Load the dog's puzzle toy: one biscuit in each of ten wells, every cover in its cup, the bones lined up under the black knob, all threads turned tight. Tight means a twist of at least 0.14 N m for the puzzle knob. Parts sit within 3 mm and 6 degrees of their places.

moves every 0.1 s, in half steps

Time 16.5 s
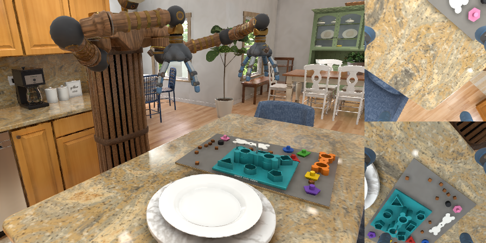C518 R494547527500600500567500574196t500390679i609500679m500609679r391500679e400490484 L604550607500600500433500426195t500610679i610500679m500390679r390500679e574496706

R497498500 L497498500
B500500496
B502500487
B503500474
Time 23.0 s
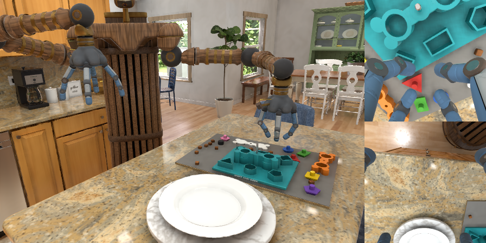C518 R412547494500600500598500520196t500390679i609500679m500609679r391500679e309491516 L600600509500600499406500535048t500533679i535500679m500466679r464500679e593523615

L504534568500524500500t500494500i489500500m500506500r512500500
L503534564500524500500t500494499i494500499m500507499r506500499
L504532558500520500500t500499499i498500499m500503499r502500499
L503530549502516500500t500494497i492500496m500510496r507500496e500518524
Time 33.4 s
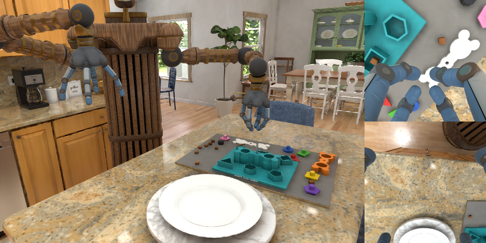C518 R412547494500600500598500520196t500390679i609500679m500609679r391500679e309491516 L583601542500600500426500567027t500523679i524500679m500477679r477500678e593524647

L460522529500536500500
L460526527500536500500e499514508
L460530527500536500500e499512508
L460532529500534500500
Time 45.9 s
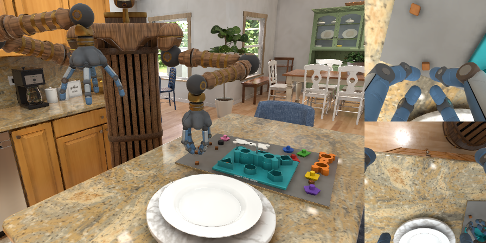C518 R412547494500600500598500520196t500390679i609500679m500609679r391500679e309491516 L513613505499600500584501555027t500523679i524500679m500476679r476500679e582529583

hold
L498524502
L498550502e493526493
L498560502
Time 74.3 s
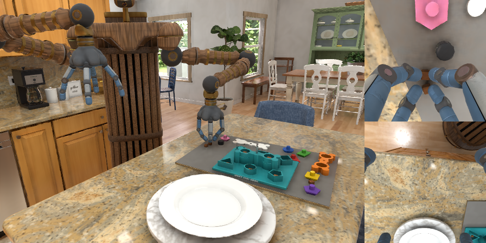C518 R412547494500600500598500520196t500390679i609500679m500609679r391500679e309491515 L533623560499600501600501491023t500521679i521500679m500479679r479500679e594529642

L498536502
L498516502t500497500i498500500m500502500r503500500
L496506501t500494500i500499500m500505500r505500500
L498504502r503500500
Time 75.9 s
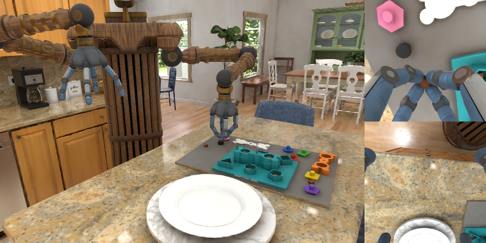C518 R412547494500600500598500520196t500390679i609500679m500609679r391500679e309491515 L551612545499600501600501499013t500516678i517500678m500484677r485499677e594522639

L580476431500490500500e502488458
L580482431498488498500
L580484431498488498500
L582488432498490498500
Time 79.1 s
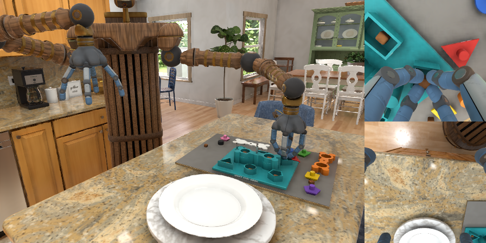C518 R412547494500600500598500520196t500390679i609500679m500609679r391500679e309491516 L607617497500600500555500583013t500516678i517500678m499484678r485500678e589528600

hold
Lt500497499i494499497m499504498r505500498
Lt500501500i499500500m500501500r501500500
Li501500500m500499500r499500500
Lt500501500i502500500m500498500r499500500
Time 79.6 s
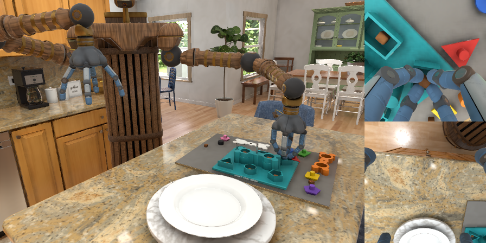C518 R412547494500600500598500520196t500390679i609500679m500609679r391500679e309491516 L607617497500600500555500583015t500518678i518500679m499483679r483500679e589528600

Lt500501499r498500499
hold
Lt500501500
Lm500499500r498500501
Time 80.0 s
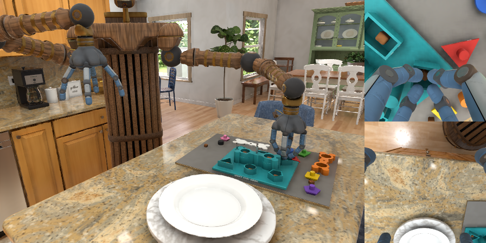C518 R412547494500600500598500520196t500390679i609500679m500609679r391500679e309491516 L607617497500600500555500583018t500519678i519500678m499481678r482500678e589528600

L496492501t500504501i504500500m500496500r495500501
L496478501t500504500m501495500
L497458504t500504500r496500500e497482485
L497436504e497470483
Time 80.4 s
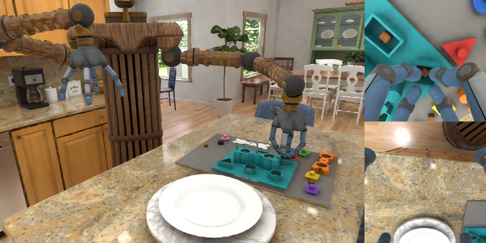C518 R412547494500600500598500520196t500390679i609500679m500609679r391500679e309491516 L607613497500600500555500583026t500523678i523500678m500477678r477500679e590526601

L498440502t500501501
L496470501
L498494502
hold
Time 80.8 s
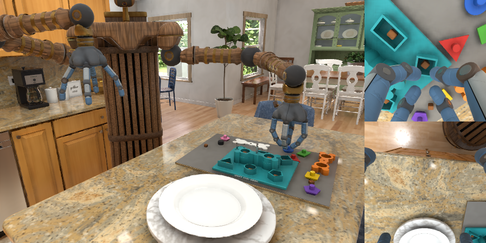C518 R412547494500600500598500520196t500390679i609500679m500609679r391500679e309490515 L607605497500600500555500583028t500524679i523500678m500476678r476500679e590522601

hold
L499498506 B500500499
L502496511500498500500 B500500497
L507496518 B500500494
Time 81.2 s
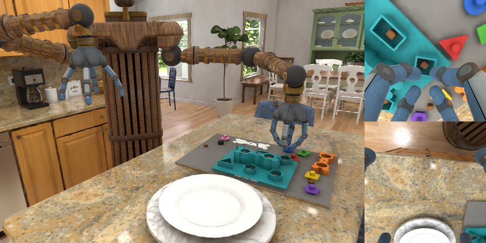C518 R412547494500600500598500520196t500390679i609500679m500609679r391500679e308490516 L608606497500600500555500583028t500524679i523500678m500476678r476500679e590522601

L514498525500496500500 B500500492
L521498532500496500500 B500500489
L524498538500494500500 B500500486
L527498545500494498500 B500500484
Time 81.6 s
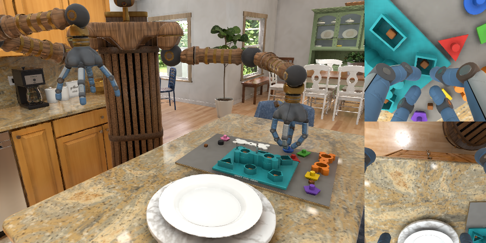C518 R407547494500600500599500516196t500390679i609500679m500609679r391500679e304490520 L608605497499600500555501583028t500524679i523500678m500476678r476500679e590522601

L531498551500492498500e506502525 B500500483
Re518502488 L535498555500492500500e509502525 B500499481
L538496557500492500500e507506529 B500499479
L540496558500492500500e507504529 B500500478
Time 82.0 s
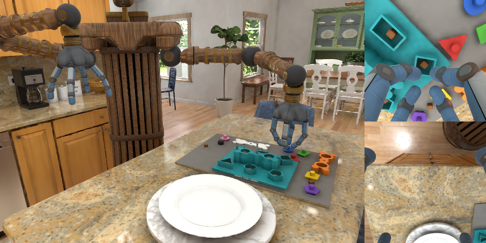C518 R398547495500600500599500511196t500390679i609500679m500609679r391500679e297490526 L608605497500600500555500583028t500524679i523500678m500476678r476500679e590521602

Re515506487 L539502564500490500500 B499500477
L542496563500490500500 B499500477
L543494562500492500500 B500500478
L538502561502492500500 B500500479
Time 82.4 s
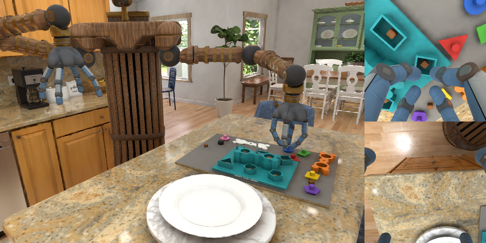C518 R388547497500600500600500504196t500390679i609500679m500609679r391500679e290490535 L608605497500600500555500583028t500524679i523500678m500476678r476500679e590520602

L537500557502492500500 B500500479
L536500552500492500500 B500500480
L535498549500492500500 B500500482
L529498545500494500500 B500499484
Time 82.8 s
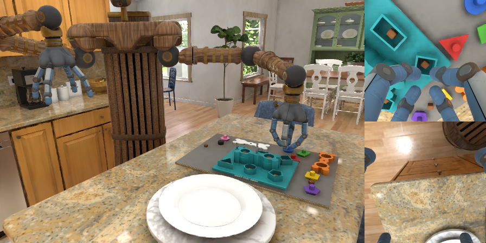C518 R379547499500600500600500498196t500390679i609500679m500609679r391500679e284490543 L607605497500600500555500583028t500524679i523500678m500476678r476500679e590521601

L524498539500494500500 B500500486
L520498531 B500500488
L516498523500496500500 B500500491
L509500517 B500500494
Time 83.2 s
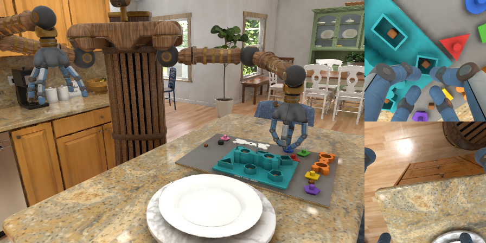C518 R374547501500600500600500494196t500390679i609500679m500609679r391500679e280490548 L607605497500600500555500583028t500524679i523500678m500476678r476500679e589521600

L503498510 B500500497
hold
hold
L503500484500490500500t500497499i498500500m500502500r502500500
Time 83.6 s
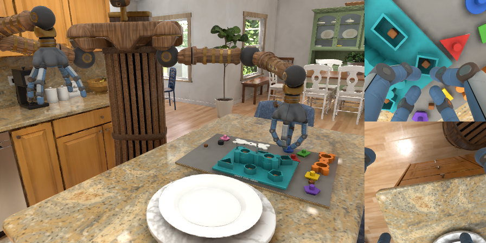C518 R373547501500600500600500493196t500390679i609500679m500609679r391500679e280490549 L607605496500600500555500583028t500524679i523500678m500476678r476500679e589521600

L511502463500478500500i497500499m500503499r503500499
L516504448500470500500t500494497i493500496m500507496r508500496
L515506444500466498500t500499500i500499500m500501500r501500500
L515506442500464498500t500498499i497500499m500503499r503500499e476512414
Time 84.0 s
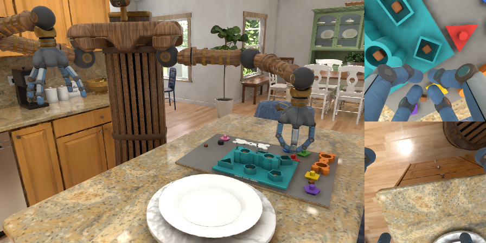C518 R373547501500600500600500493196t500390679i609500679m500609679r391500679e280490549 L610607486499600500537500593018t500519677i519500676m500481676r482500677e586524588

L517506444500464498500t500497499i494500498m500506498r506500498e472510412
L517506444498464498500t500502502i502500502m500499502r498500502e470512410
L517508444498464498500t500501501i501500501m500499501r500500501
L517510444500464498500t500503502i505500503m500495503r495500503
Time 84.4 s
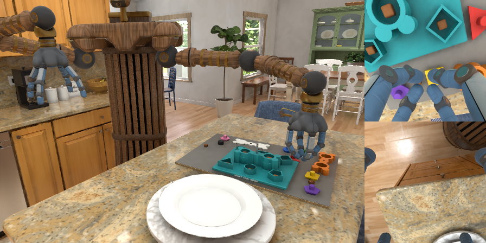C518 R373547501500600500600500493196t500390679i609500679m500609679r391500679e280491549 L615609473499600500510500599019t500520679i519500678m500481678r482500678e581525572

L515510444500466498500r497500501
L512514451498474496500m500498501
L509516465498482496500
L505510484
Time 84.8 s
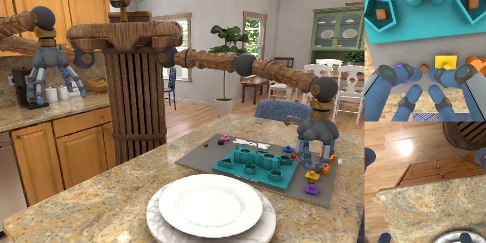C518 R373547501500600500600500493196t500390679i609500679m500609679r391500679e280491549 L618612462499600500490500599022t500521679i521500679m500479679r479500679e572529557

L500502498500498498500
hold
hold
hold
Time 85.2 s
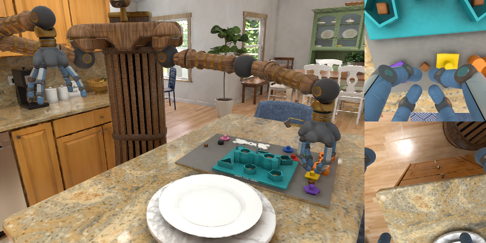C518 R374547501500600500600500494196t500390679i609500679m500609679r391500679e280491549 L619613461500600500489500599022t500521679i521500679m500479679r479500679e571529555

hold
L494496505
L494494505
hold
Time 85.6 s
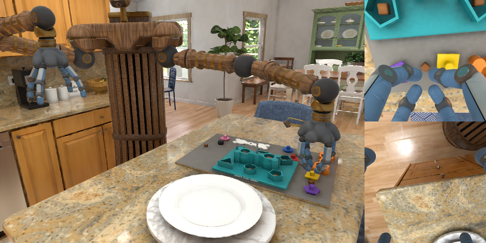C518 R373547501500600500600500493196t500390679i609500679m500609679r391500679e280491549 L618613461500600500489500599022t500521679i521500679m500479679r479500679e572529555

hold
hold
L496524504t500499500i499500500m500501500r501500500
L497550506
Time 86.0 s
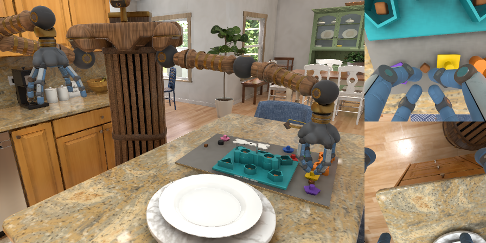C518 R373547501500600500600500493196t500390679i609500679m500609679r391500679e280491549 L619615461500600500489500599022t500521679i521500679m500479679r479500679e571530555

L494560505e469534463
L494554505r501500500
L496534504
L495518506t500497500i497500500m500503500r503500500
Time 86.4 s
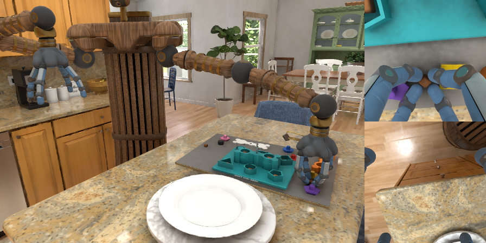C518 R373547501500600500600500493196t500390679i609500679m500609679r391500679e280490549 L619627461500600501489499599020t500520679i520500679m500480679r480500679e568536552

Lt500494500i495500500m500505500r505500500
L496498504i495500500m500505500r505500500
L497498506i494500500m500506500r506500500
Lt500497498i496500498m499504498r504500498
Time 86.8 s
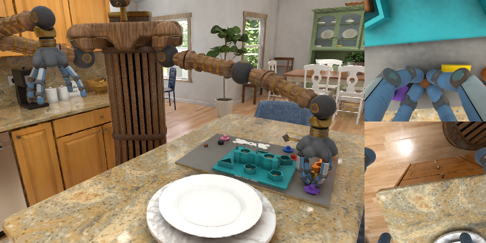C518 R373547501500600500600500493196t500390679i609500679m500609679r391500679e280490549 L619627461500600500489500599014t500516680i517500680m500483681r483499680e568536552

Lt500494496i492500495m499509495r508501495
Lt500491495i488500492m499513492r512501492
L494496505t500491495
L497476506
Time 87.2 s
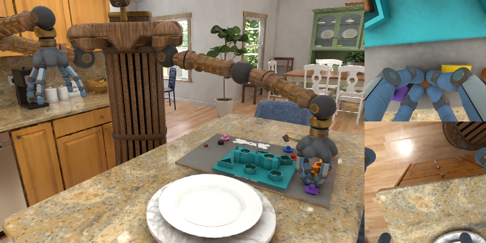C518 R373547501500600500600500493196t500390679i609500679m500609679r391500679e280490549 L619627461500600500489500599012t500515679i516500679m500484679r484500679e568536552

L499454510500504500500m500512493
L512442523500516500500
L523444538500528500500
L532456545498536500500
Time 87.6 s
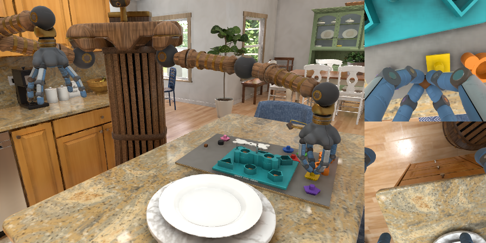C518 R373547501500600500600500493196t500390679i609500679m500609679r391500679e280490549 L623616466501600500504500600012t500515679i516500679m500484679r484500679e573531558

L534472547498538500500
L534482547500538500500
L532486547502538502500e498496500
L532492547500538500500
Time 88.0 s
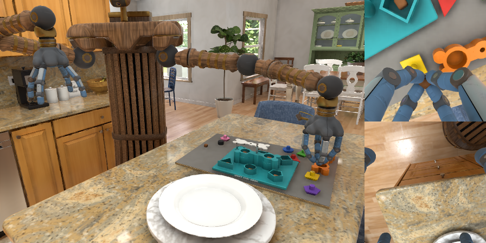C518 R373547501500600500600500493196t500390679i609500679m500609679r391500679e280490549 L631613476500600500533500595012t500515679i516500679m500484679r484500679e578528566

L534496545500536500500
L534504547500536500500
L532512545500536500500
L525524538500526500500
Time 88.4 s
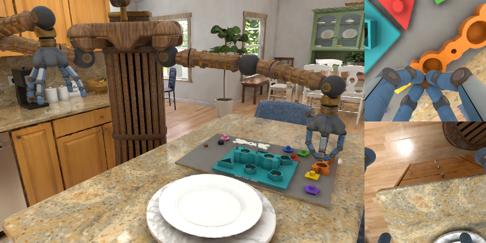C518 R373547501500600500600500493196t500390679i609500679m500609679r391500679e280490549 L639615485500600500557500582012t500515679i516500679m500484679r484500679e580529572

L517532529500514500500
L505532516500506498500
L499522506500502498500
L496508502
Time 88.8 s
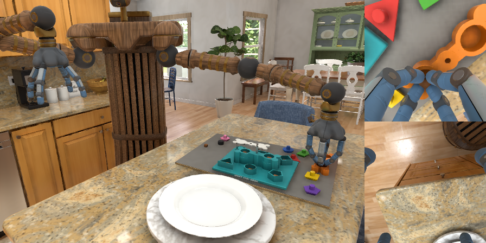C518 R373547501500600500600500493196t500390679i609500679m500609679r391500679e280490549 L641621487500600500560500580012t500515679i516500679m500484679r484500679e580533573

hold
hold
Lt500494496i491500495m499509495r509500495
L496498504t500498499i497500499m500503499r503500499
Lt500501500i501500500m500499500r499500500
